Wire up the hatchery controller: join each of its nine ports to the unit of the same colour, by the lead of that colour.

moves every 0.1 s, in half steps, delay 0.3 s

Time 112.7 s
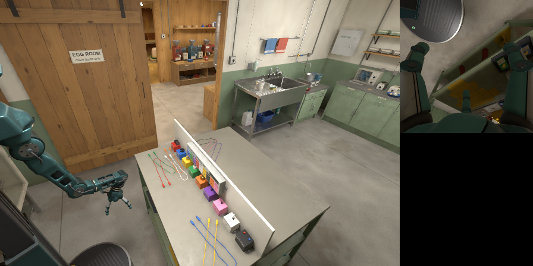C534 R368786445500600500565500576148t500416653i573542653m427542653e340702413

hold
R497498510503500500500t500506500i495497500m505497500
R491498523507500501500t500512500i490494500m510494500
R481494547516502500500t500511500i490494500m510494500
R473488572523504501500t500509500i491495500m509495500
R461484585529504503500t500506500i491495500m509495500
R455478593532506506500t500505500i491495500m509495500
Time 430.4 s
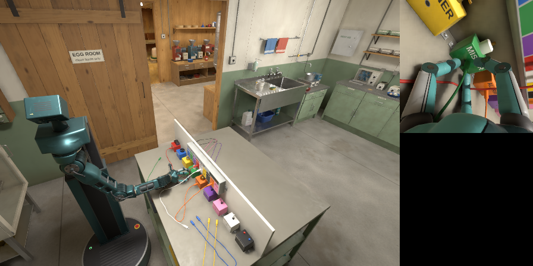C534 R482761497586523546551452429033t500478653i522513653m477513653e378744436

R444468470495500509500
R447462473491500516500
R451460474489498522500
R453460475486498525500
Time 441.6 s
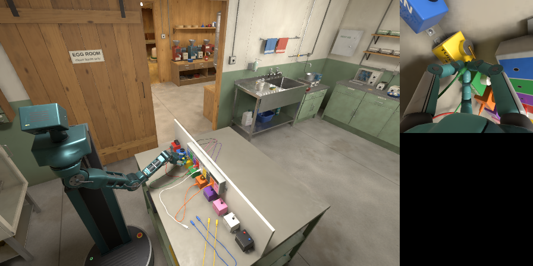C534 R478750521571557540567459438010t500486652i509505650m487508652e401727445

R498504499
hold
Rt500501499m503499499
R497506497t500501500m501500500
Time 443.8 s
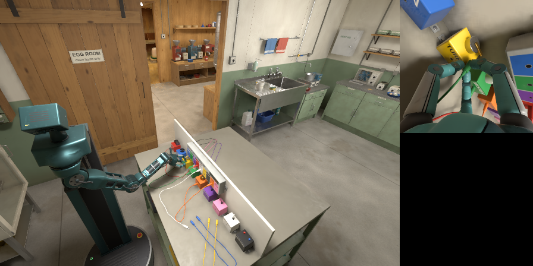C534 R476753520571557540567459438014t500487652i515509652m487508652e399729444

R498494499t500511494i485491492m514492491
R495492496t500510494
R491490495i488493493m512493493
R482488490
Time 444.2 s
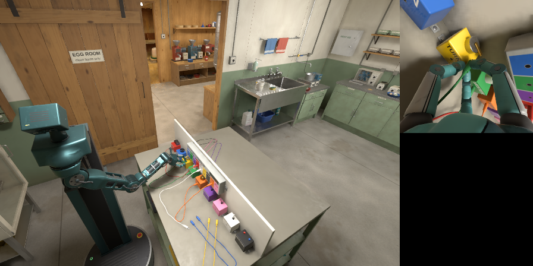C534 R476752520571558540567459438009t500489652i513508651m489506652e399729444

R472488487
R463492482
R460496479
R473500485
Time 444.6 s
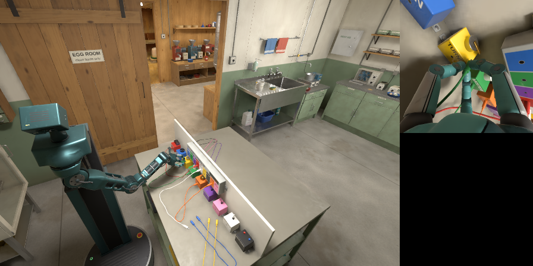C534 R472750518571558540567459438009t500489651i513507651m489506651e397731442

hold
R500500500
hold
R498498499t500512494i485491491m515492491
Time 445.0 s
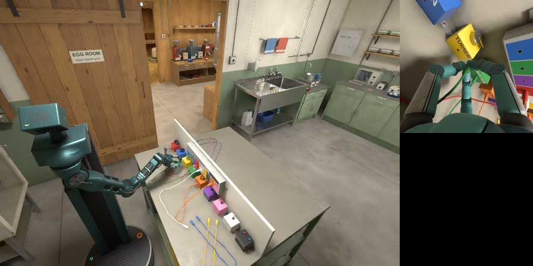C534 R467750515571557540567459438009t500489651i513507651m489506651e393735440

R491490495t500519489i476486483m524487483
R483478489t500521487i473484480m527485480
R480464483503500497500
R482452474504500493500t500521487
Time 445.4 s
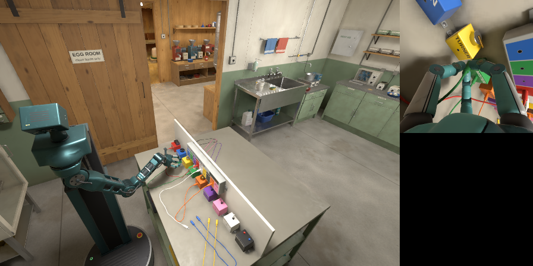C534 R466749515571558540567459438008t500490651i513507651m489506651e392735439

R502438467506500487500
R525428461510500482500t500522485i472484478m528485478
R546426458513502479500t500521486i473484479m527485479
R553432459512502476500t500520487i474485480m526486480
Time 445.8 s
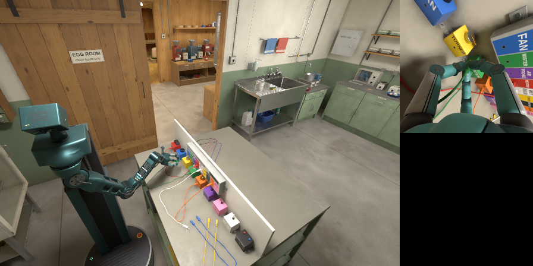C534 R464739510574552542565457437007t500490651i512507651m490506651e391737437

R550454469511500478500
R541482480509500484500
R531512492505500491500
R521530503
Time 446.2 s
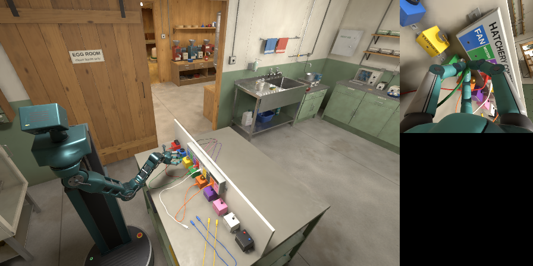C534 R474725502581536545558453433007t500490651i512507651m490506651e395736433

R515530507501500498500
R510520506
hold
R502502501
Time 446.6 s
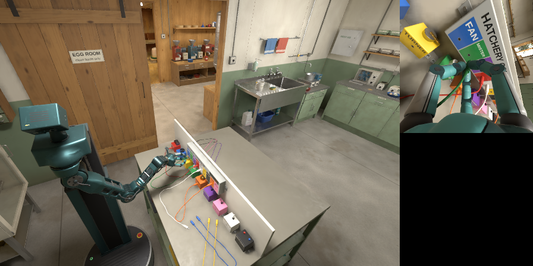C534 R479729502583532546556453432007t500490651i512507651m490506651e395737432

hold
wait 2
R503500503
R508500506500502500500
R513500509
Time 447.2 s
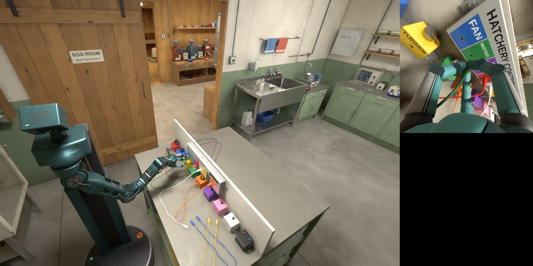C534 R480730502583532546556453432007t500490651i512507651m490506651e395737431

R515502510500502500500
R515500510
R512500508i473484479m526486481
R510500506
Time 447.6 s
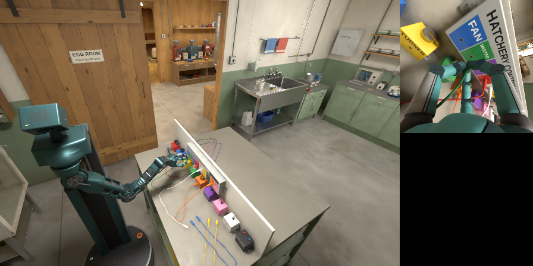C534 R482730504583532545555453431007t500490651i512507651m490506651e396736433

R509500505
R509498505
Rt500523485i470482475m529484477
R507500504t500526483i467481471m532482473
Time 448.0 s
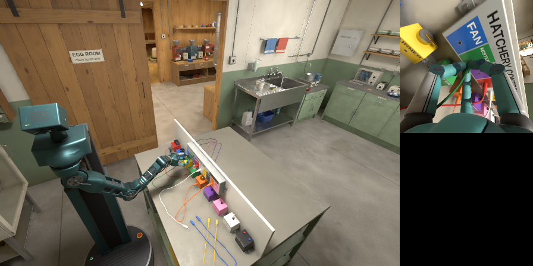C534 R485731505583532545555453431007t500490651i512507651m490506651e398734434

Rt500528479i465479466m535481468
Rm535481468
Rm535481469
Rt500528480m535481469
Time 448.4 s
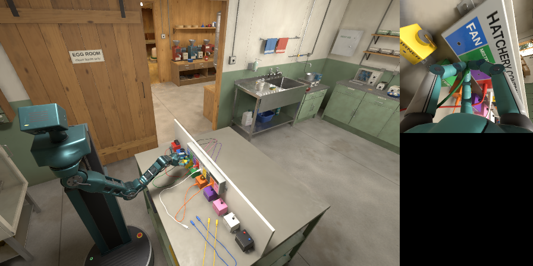C534 R485731505583532545555453431007t500491651i512507651m490506651e398734434

hold
R507500504
R512500505
hold
hold
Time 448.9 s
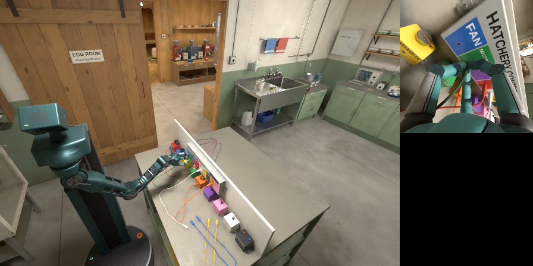C534 R485730506584532545555453431006t500491650i512507651m490506650e398734434

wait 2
R509502505
Rm535481469
Ri465479466m535481469
Rm535481469
Rm535481469
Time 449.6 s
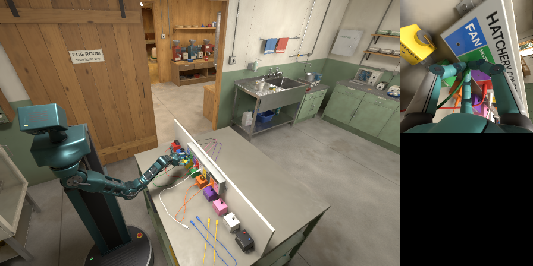C534 R486730506584532545555453431006t500491650i512507650m490506650e399733434

R512502505500500497500m535481469
R515504507502500494500m535481469
R516504509504500493500m535481469
R519504508m535482470
R518502510504500495500m535482470
R519502511502500494500i465480469m535480468
R524502512502500494500
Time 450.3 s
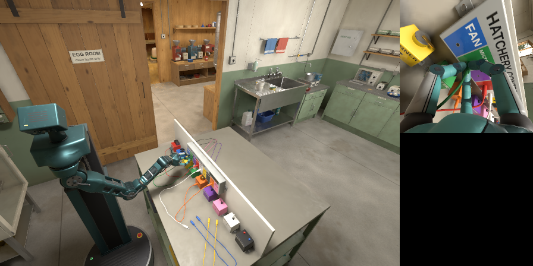C534 R487731506585528545553452430006t500491650i512507650m490506650e398734434

R525502514502500494500
hold
R525500514
hold
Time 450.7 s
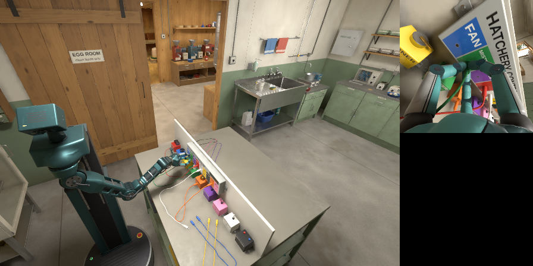C534 R487731506585525546552452429006t500491650i512507650m490506650e398735434

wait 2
R516500509
R509500505
R506500502
R502500501t500521486i472484478m528484478
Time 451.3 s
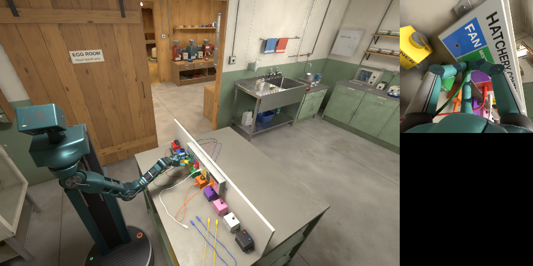C534 R487731506586524546551451429006t500492650i512507650m490506650e397735433

Rt500508496i489494494m511494494
Rt500499500i499500500m500500501
Rt500499500i501500500m499500500
Rt500499499i501501499m499500499
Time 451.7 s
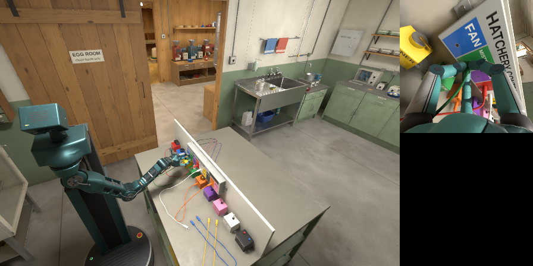C534 R487731506586523546551451429007t500491650i512507651m490506651e397735433

Rt500499499i501501499m499501499
Rt500497500i502501500m498501500
Rt500497500i502501500m498501500
Rt500498500
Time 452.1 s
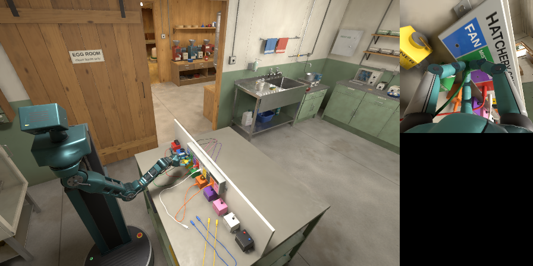C534 R487731507586523546551451429012t500489650i514508651m487507651e397735433

Rt500497501i501501501
Rt500496502m498501501
Rt500495502m498501501
Ri501500501m498501501
R498500499t500496501i503502501m496502501
R493496496
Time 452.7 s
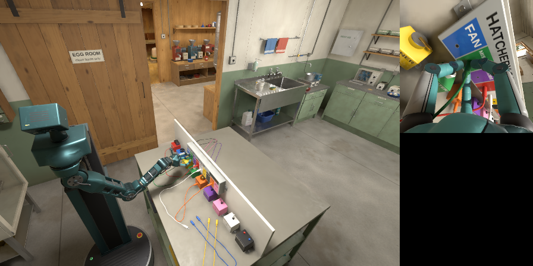C534 R487731507586523546551451429019t500483651i516510652m485509651e397735433

R485490493t500497500
R475480486
R466472481
R457468479501498498500
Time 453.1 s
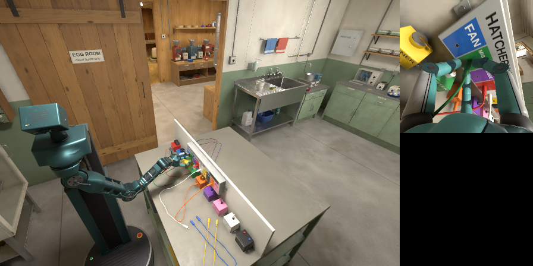C534 R486730506586523546551451429027t500478652i519511653m481511652e396736433

R452466480501496498500
R452464491500490494500
R455466506498484490500
R461468524496478486500
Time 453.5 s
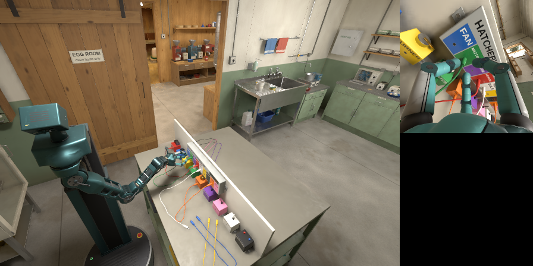C534 R478724502585523547552451430028t500477652i519511653m481511652e393738431

R465470538496472483500
R470470545497470482500
R474474543496470483500
R477478536496474486500
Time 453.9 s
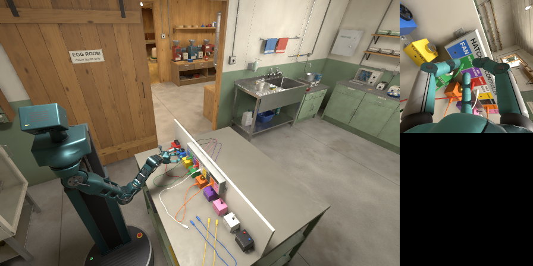C534 R468716506579516560557445439028t500477652i519511653m481511652e391739431

R482482527498480487500
R490490515
R496496505500496497500
hold
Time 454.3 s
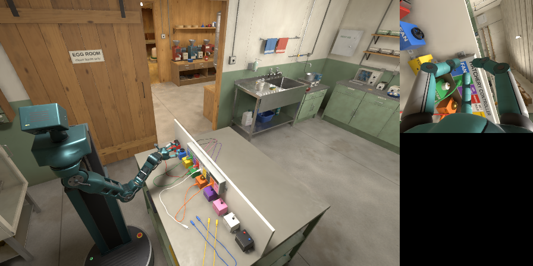C534 R463711514568509573561437452028t500477652i519511653m481511652e394737433

hold
hold
B504500500
B510500500
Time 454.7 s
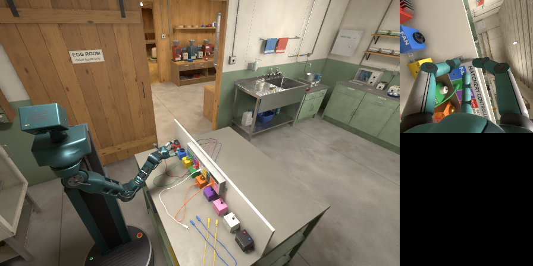C534 R462711515566509574561436453028t500477652i519511653m481511652e394737433

B517500500
B524500500
R502500494 B532500500
B539500500
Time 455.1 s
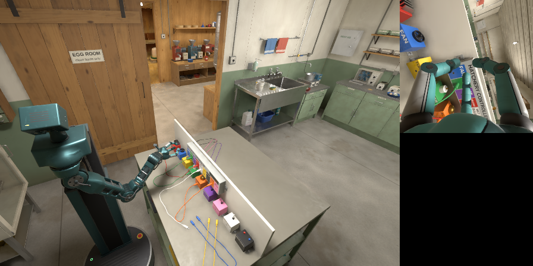C534 R464711512566509574561436453028t500477652i519511653m481511652e396737430

B544500500
B550500500
B555500500
B560500500
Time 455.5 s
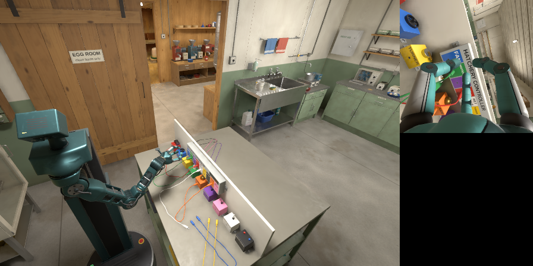C534 R471711498566509574561436453028t500477652i519511653m481511652e403737416

B563500500
B567500500
B570500500
B573500500
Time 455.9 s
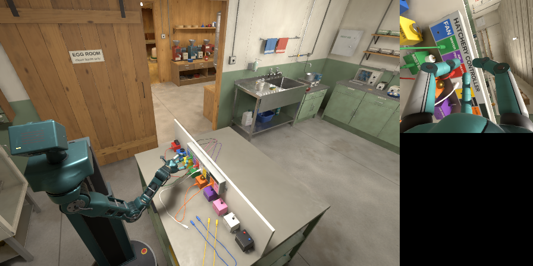C534 R482711479566509574561436453028t500477652i519511653m481511652e412737401

B574500500
B574500500
B574500500
B573500501
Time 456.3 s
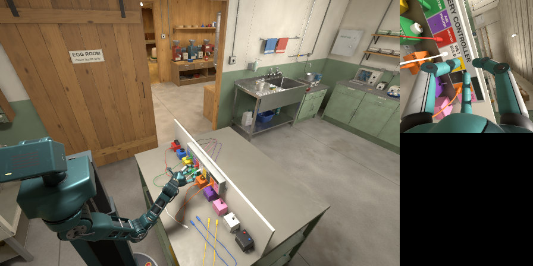C534 R496711453566509574561436453028t500477652i519511653m481511652e426737375

B572500501
B570500500
B567500500
B563500500
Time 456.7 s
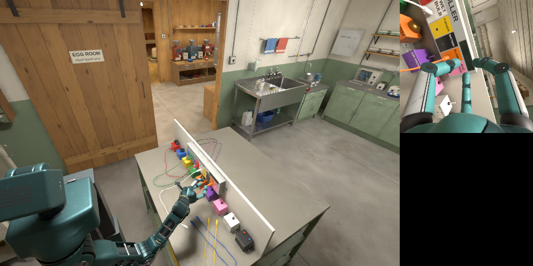C534 R513711422566509574561436453028t500477652i519511653m481511652e445737341

B558500500
B554500500
B548500500
B542500500
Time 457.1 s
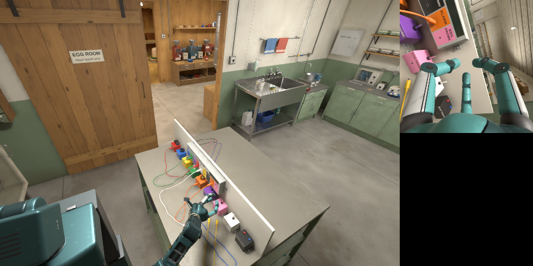C534 R526711398566509574561436453028t500477652i519511653m481511652e458737317

B536500500
B530500500
B523500500
B516500500
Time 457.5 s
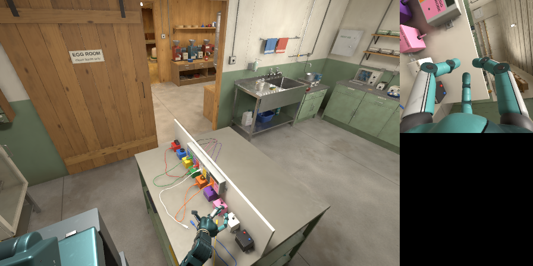C534 R535711382566509574561436453028t500477652i519511653m481511652e467737301

B508500500
hold
hold
R491518508496494505500
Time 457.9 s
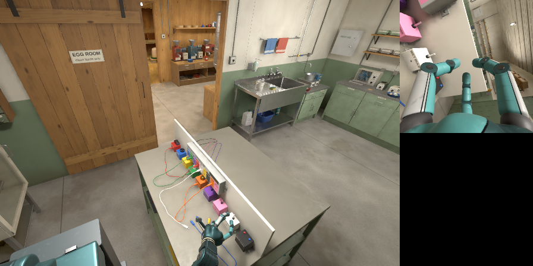C534 R539711375566509574561436453028t500477652i519511653m481511652e470737294

R484538510489488509500
R476558513484484515500
R470572519482480518500
R465580523479476522500
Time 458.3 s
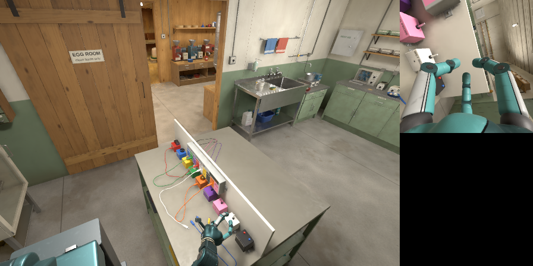C534 R537715377563513577565437458028t500477652i520511653m481511652e470737294

R465580523477476520500
R465580523479476522500
R466582524479476522500
R468580522479476522500
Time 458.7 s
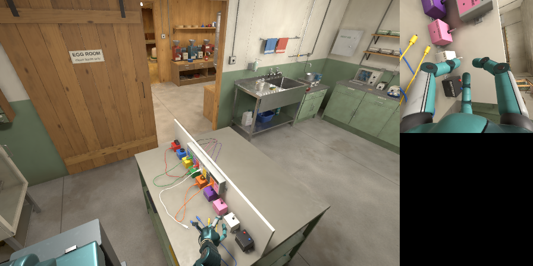C534 R529732381547533582579442478028t500477652i520511653m481511652e471736296

R469576521479476519500
R473564519483480517500
R478548513486486514500
R486526507491492508500
